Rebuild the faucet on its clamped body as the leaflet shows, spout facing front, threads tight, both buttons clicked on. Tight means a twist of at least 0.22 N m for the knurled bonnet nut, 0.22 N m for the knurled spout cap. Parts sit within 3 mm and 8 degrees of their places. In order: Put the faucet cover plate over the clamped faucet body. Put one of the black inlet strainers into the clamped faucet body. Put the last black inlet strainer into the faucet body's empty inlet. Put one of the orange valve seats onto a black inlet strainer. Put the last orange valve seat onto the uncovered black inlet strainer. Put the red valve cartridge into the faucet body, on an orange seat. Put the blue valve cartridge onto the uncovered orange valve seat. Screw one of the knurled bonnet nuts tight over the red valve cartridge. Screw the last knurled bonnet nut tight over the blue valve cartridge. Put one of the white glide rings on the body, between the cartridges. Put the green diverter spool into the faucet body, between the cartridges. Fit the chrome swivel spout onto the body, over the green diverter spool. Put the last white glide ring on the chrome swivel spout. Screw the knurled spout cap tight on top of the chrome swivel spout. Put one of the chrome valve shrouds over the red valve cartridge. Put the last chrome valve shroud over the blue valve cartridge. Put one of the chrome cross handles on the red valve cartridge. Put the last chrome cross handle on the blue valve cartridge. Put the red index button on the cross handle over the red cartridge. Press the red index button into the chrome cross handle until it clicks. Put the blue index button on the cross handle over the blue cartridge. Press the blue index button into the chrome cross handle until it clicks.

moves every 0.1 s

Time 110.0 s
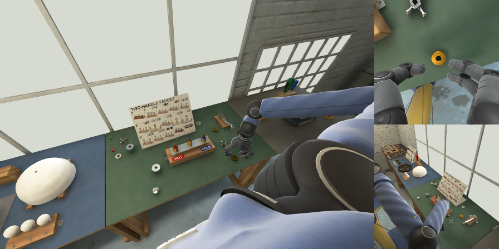C546 R576700371500600499600500495048t500464659i515535660m485535660e663561334

R501515498501499500500
R500506498
hold
hold
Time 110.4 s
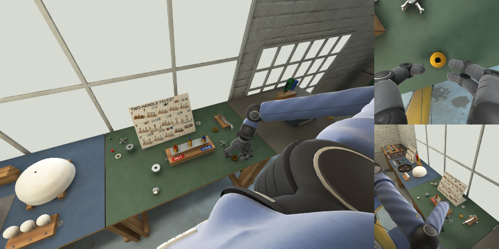C546 R576703370500600500600500496048t500464659i515535660m485535660e662561335

R500498499
hold
hold
hold
